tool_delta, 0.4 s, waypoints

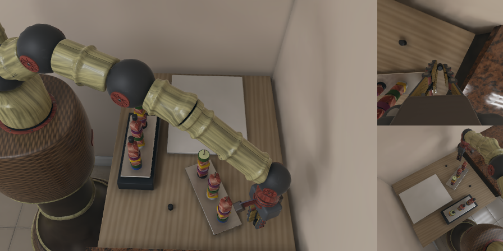R 224 1073 414, 1 100 0, 35 0 -94, 16. Base. Camera 1138, 1 81 58, 100 -1 0

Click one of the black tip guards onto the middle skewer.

R491480356500500500494 B500500500
